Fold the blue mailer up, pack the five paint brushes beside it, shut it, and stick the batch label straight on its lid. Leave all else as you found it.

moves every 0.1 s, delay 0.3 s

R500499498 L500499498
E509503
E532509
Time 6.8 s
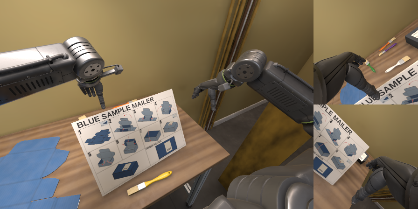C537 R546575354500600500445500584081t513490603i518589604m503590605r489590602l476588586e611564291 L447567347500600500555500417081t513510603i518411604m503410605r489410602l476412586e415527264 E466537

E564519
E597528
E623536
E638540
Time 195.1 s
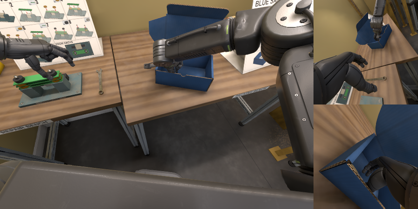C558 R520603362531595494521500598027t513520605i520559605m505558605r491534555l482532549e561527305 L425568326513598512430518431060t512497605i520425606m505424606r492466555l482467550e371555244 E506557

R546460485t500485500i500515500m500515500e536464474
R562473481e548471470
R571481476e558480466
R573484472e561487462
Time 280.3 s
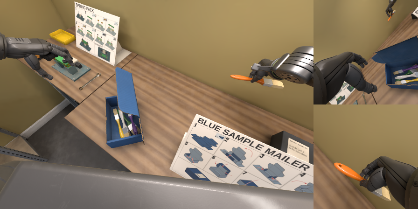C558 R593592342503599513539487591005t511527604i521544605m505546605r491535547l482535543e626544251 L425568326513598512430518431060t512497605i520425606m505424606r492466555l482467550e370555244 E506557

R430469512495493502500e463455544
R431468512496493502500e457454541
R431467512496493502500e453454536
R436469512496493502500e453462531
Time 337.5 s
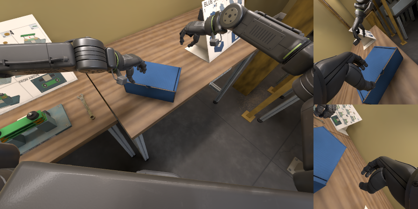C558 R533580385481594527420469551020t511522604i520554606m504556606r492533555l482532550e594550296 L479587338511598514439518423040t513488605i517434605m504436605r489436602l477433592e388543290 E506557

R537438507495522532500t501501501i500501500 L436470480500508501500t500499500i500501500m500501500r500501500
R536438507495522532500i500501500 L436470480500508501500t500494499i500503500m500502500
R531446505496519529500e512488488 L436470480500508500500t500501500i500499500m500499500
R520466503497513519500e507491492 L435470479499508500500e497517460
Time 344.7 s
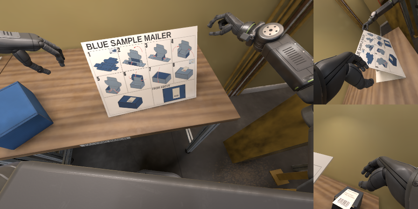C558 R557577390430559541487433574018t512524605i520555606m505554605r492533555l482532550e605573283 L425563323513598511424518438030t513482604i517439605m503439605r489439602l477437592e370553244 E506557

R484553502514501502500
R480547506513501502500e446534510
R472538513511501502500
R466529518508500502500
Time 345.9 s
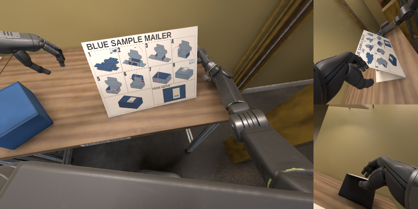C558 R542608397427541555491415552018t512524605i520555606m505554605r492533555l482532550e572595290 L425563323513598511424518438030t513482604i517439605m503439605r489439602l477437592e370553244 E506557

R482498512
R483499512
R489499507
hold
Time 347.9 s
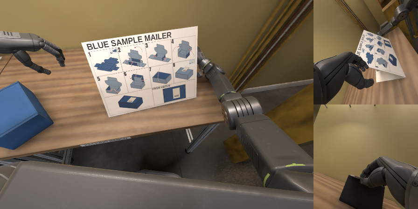C558 R535608402427541555491415552000t512532605i519543605m505548606r492534553l482533548e565588298 L425563323514598511424518438030t513482604i517439605m503439605r489439602l477437592e371553244 E506557

hold
hold
hold
R501495499
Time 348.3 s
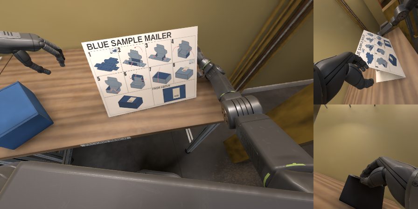C558 R535608402427541555491415552000t513534605i519543605m506548606r492535550l482534546e564587298 L425563323514598511424518438030t513482604i517439605m503439605r489439602l477437592e371553244 E506557

R502489498
R502483498
R504479498
R506474498t501506498i500497498m499498499l500500499
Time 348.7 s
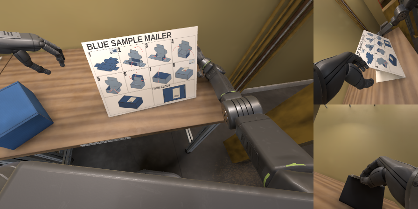C558 R535607402427541555491415552000t513533605i519543605m506546605r492535550l482534546e566588297 L425563323514598511424518438030t513482604i517439605m503439605r489439602l477437592e371553244 E506557

R510469497500500500500
R514463497497500500500
R518458496494500499500e535490494
R522455494491500499500e542482496
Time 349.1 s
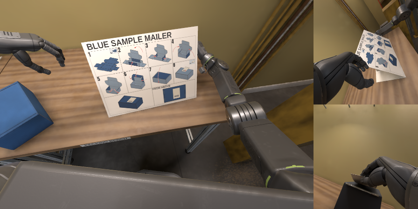C558 R537599402427542555491415553000t513534604i520543605m505546605r492535550l482534545e570591294 L425563323514598511424518438030t513482604i517439605m503439605r489439602l477437592e371553244 E506557

R524453492489500499500e545473495
R524449492489499499500
R521446491489499498500
R516442491490500498500i498496499m500498500
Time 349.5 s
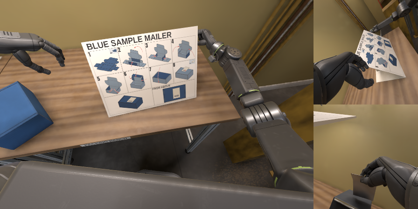C558 R543586401428547551490420559000t513534604i520543604m505546605r492535550l482534545e580588292 L425563323514598511424518438030t513482604i517439605m503439605r489439602l477437592e371553244 E506557

R512439491491500498500
R509437491492500499500
R508435490493500499500e517450501
R507435490493500499500e512450501
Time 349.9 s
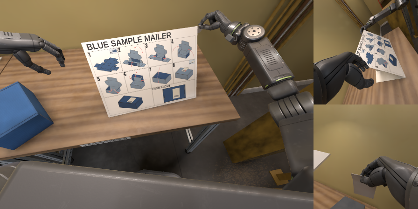C558 R549568398429554545488428569000t513534604i520543605m505546605r492535550l482534545e593576291 L425563323514598511424518438030t513482604i517439605m503439605r489439602l477437592e370553243 E506557

R508435490492500499500e507450501
R507434491492500499500e499452504
R507438491493500499500e495457505
R505456493495500499500e495469502
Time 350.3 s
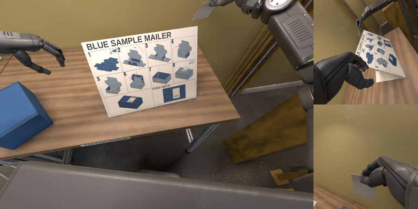C558 R552546395430559540487435575000t512534604i519543605m505545605r492535550l482534545e600559291 L425563323513598511424518438030t513482604i517439605m503439605r489439602l477437592e370553244 E506557

Re496484503
R501493498
hold
hold
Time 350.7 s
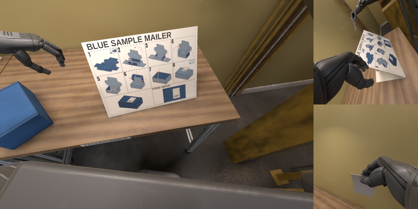C558 R554527393430563534487441580000t512534604i519543605m505545605r492535550l482534545e600543292 L425563323514598511424518438030t513482604i517439605m503439605r489439602l477437592e371553244 E506557

hold
B499501500
R501499498 B498504498
B495508496
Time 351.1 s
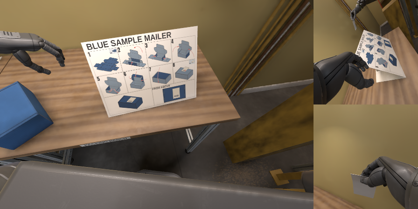C558 R554527393430563534487441580000t512534604i519543605m505545605r492535550l482534545e600542292 L425563323513598511424518438030t513482604i517439605m503439605r489439602l477437592e370553244 E506557

B493513494
B490517493
B488521491
B485526489
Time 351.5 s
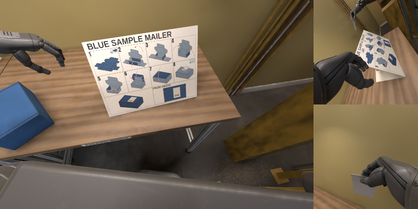C558 R554527393430563534487441580000t512534604i519543605m505545605r492535550l482534545e600542292 L425563323513598511423517438030t513482604i517439605m503439605r489439602l477437592e370553243 E506557

B483530487
B481533485
B479537484
B477541483
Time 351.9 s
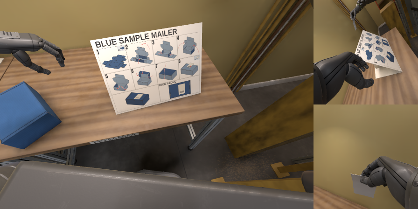C558 R554527393430563534487441580000t512534604i519543605m505545605r492535550l482534545e601542293 L425562323513598511423517438030t513482604i517439605m503439605r489439602l477437592e372553243 E506557

B475545481
B473548479
B471550478
B470553477
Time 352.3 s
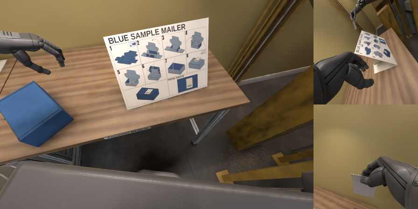C558 R554527393430563534487441580000t512534604i519543605m505545605r492535550l482534545e599542292 L425563323513598511424517438030t513482604i517439605m503439605r489439602l477437592e370553243 E506557

B469556476
B468558475
B467560474
B466562473
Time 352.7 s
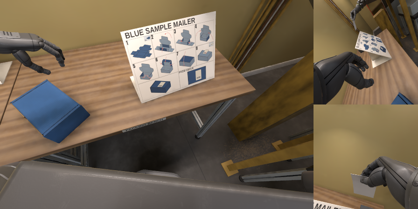C558 R554527393430563535487441580000t512534604i519543605m505545605r492535550l482534545e602542294 L425562323513598511423518438030t513482604i517439605m503439605r489439602l477437592e373553244 E506557

B465563473
B464564473
B464565472
B464565471
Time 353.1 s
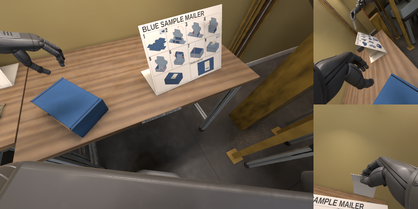C558 R554527393430563534487441580000t512534604i519543605m505545605r492535550l482534545e600543292 L425563323513598511424518438030t513482604i517439605m503439605r489439602l477437592e370553244 E506557

B464565472
B464565472
B464565472
B464564472
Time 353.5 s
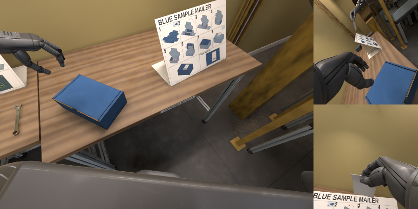C558 R554527393430563535487441580000t512534604i519543605m505545605r492535550l482534545e603542295 L425563323513598511424518438030t513482604i517439605m503439605r489439602l477437592e374553244 E506557

B465563473
B466562473
B467560474
B467558475
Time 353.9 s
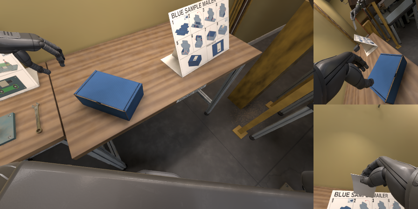C558 R554527393430563535487441580000t512534604i519543605m505545605r492535550l482534545e600543292 L425563323514598511424518438030t513482604i517439605m503439605r489439602l477437592e371553244 E506557

B469556476
B470553477
B472550478
B473547479
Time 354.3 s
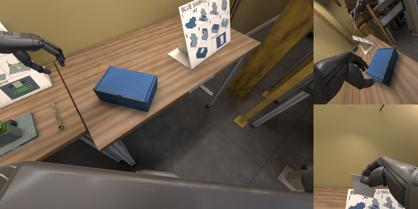C558 R554527393430563535487441580000t512534604i519543605m505545605r492535550l482534545e600543292 L425563323514598511424518438030t513482604i517439605m503439605r489439602l477437592e371553244 E506557

B475545481
B477541483
B479537484
B481533485
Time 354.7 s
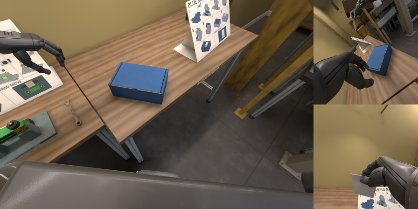C558 R554527393430563535487441580000t512534604i519543605m505545605r492535550l482534545e600543292 L425563323514598511424518438030t513482604i517439605m503439605r489439602l477437592e371553244 E506557

B483530487
B485526489
B487522491
B490517492
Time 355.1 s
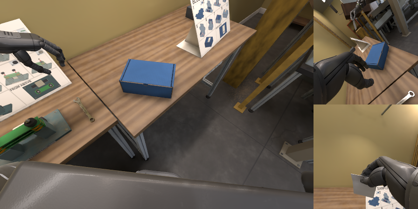C558 R554527393430563535487441580000t512534604i519543605m505545605r492535550l482534545e600543292 L425563323514598511424518438030t513482604i517439605m503439605r489439602l477437592e371553244 E506557

B493512494
B495508496
hold
hold
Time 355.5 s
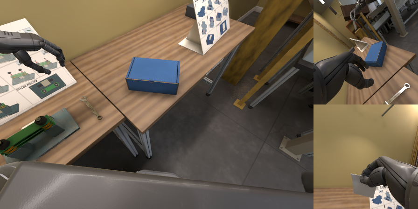C558 R554527393431563535486441580000t512534604i519543605m505545605r492535550l482534545e601543293 L425563323514598511424518438030t513482604i517439605m503439605r489439602l477437592e372553244 E506557

hold
hold
hold
R502511480497504500500 L515508515500503501500m500501500r500501500l500501500
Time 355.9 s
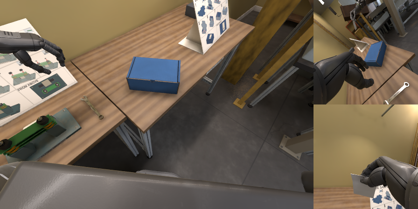C558 R554527393430563534487441580000t512534604i519543605m505545605r492535550l482534545e600542292 L425563323513598511423518438030t513482604i517439605m503439605r489439602l477437592e370553244 E506557

R505523463494508500500 L531517532501506501500t500496500i500504500m500505500r500505500l500505500
R508534450492511500500 L544524545501508502500r500505500
R509537446491512501500 L549525549502508502500t500496500i500504500m500505500r500505500l500505500
R508538444491511501500 L549526549502508501500t500496500i500504500m500505500r500505500l500505500
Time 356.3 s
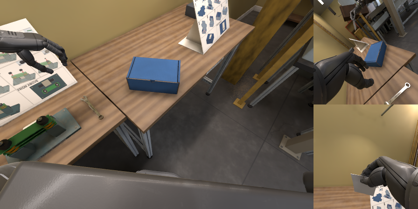C558 R554529390432564535488443581000t512534604i519543605m505545605r492535550l482534545e602543291 L428564326513598511422517439030t513482604i517439605m503439605r489439602l477438592e371552245 E506557

R506537444490511501500 L547526549502508501500i500504500m500505500r500505500l500505500
R505537444490511500500e524501453 L547526549502508501500t500497500i500504500m500505500r500505500l500505500e528487563
R504536446490511500500 L547526549502508501500t500497500i500504500m500505500r500506500l500505500
R500535452490511500500 L548526549503508502500t500496500i500504500m500505500r500506500l500505500
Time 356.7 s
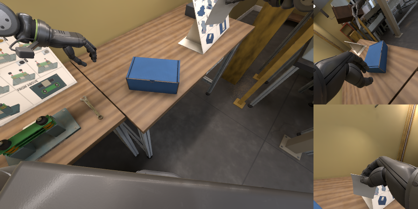C558 R557543370437567539503452588000t512534604i519543605m505545605r492535550l482534545e619543269 L445574345513599510416516449018t513476604i517445605m503447605r489447602l477445592e376544270 E506557

R494534459492511500500 L548526550503508502500t500496500i500504500m500505500r500506500l500505500
R485531471499508500500 L548527550502507501500t500496500i500504500m500505500r500506500l500505500
R477528481506504499500 L547527550502507501500t500496500i500504500m500505500l500505500
R467525492512500498500 L547526550503508501500t500496500i500505500m500504500e559515548
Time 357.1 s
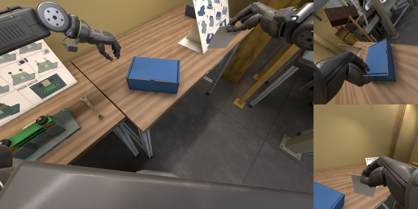C558 R558554355442571539514461591000t512534604i519543605m505545605r492535550l482534545e624544258 L459582360512599510411515457010t513473604i517450605m503452605r489453602l477451592e384541287 E506557

R460522499516498497500 L544525546503508501500t500496500i500505500e561515542
R455520504518497497500 L532517532502505501500t500496500i500505500e546512528
R452520507518498498500 Lt500496500
R450519508518498498500 L505502504t500497499m500501499
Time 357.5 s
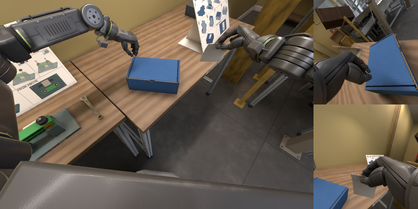C558 R550564350445569547518454587000t512534604i519543605m505545605r492535550l482534545e625549256 L475591377511599510407514466000t513469604i517454605m503457606r489458602l476456592e402545305 E506557

R449519509518498498500e471538539 Lt501486495i499509497m500504498
R450519510518498497500e468539536 Lt503474487i499516493m501507496
R451520511519498497500e464540533 Lt502481492i499512495m501505498
R452521511519498497500e461542528 Lt502492497i500507497m500502499
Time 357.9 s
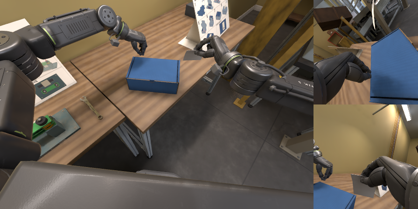C558 R531572353446558561513434574000t512534604i519543605m505545605r492535550l482534545e617563271 L481595383511599511406514469000t513465604i517457606m503459605r489458602l477456592e414548312 E506557

R452521511518498498500e458541525 Lt501500499i501503499m499500500
R452521510518498498500e457539521 Lt501500499i502503499
R454519509517498498500e457534518
R468513506513499498500
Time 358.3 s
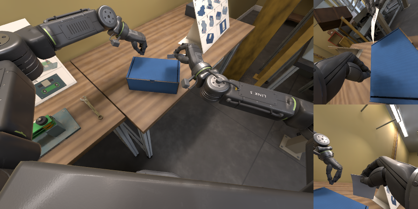C558 R514579358446546571508419559000t512534604i519543605m505545605r492535550l482534545e604577281 L481595383511599511406514469000t512464604i517457606m503459605r489458602l477456592e414548312 E506557

R484506502
Lm501500500
hold
hold
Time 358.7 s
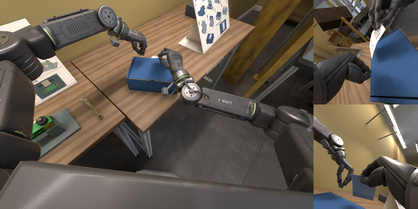C558 R502584361446535576506411545000t512534604i519543605m505545605r492535550l482534545e593586285 L482595383511599511406514469000t512465603i519458606m503459605r489458602l477456592e414548311 E506557

R500499499
R499501500500502502500 L501500498
R498503502500505505500 L504500497i499502499
R498506503501507508500 L506500497
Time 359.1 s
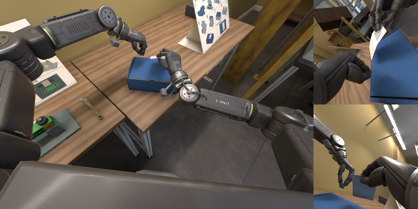C558 R502584361446535577506411545000t512534604i519543605m505545605r492535550l482534545e593586286 L481595383511599511406514469000t512465603i519458606m504459605r489458602l477456592e414548312 E506557

R498507504501509510500 L507501496
R498506503501508508500 L507501496
R499504502500505505500 L508501495
L507501496
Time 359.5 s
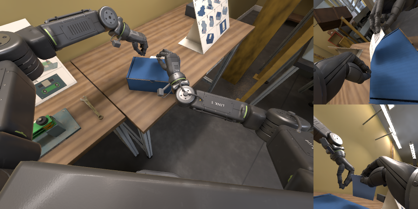C558 R501585362448531580514411544000t512534604i519543605m505545605r492535550l482534545e590589286 L483595383511599511406514469000t512465603i518457605m504459605r489458602l477456592e414548312 E506557

hold
hold
hold
hold
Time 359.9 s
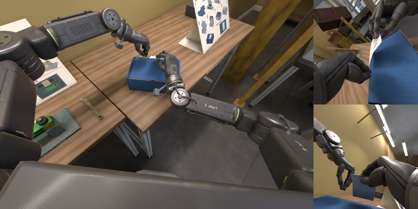C558 R501587363451528583522412543000t512534604i519543605m505545605r492535550l482534545e586593285 L485596382511599511406514469000t512465603i518457605m504459605r489458602l477456592e415548312 E506557

R500503497 L503499498
R500508496 L505499498
R500512495 L507499498
R500513495 L508500497
R499514493e499504498 L509500497
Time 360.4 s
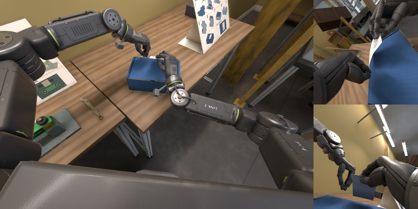C558 R501588363451528583521412543000t512534604i519543605m505545605r492535550l482534545e586593285 L486596382511599511406514469000t512465603i518457605m504459605r489458602l477456592e415548312 E506557

R499515491 L510500497
R499516491 L512501497
R499517491 L514502496t500497500
R500516493 L516503495
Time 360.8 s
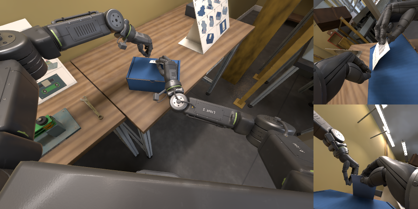C558 R501592361451528583522412543000t512534604i519543605m505545605r492535550l482534545e586595284 L488596381511599511406514469000t512465603i518457605m504459605r489458602l477456592e416548313 E506557

R500514494 L518503495i500503499
R500509496 L519504495e513499505
L520504495e513497504
L520504494t501497499i499504499
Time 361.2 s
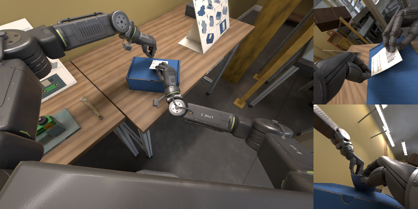C558 R500598359451528583522412543000t512534604i519543605m505545605r492535550l482534545e585598282 L494597381511599511406514469000t512465604i518457605m504459605r489458602l477456592e419548314 E506557

L519504494
L513502496
L507501497
Li500503499
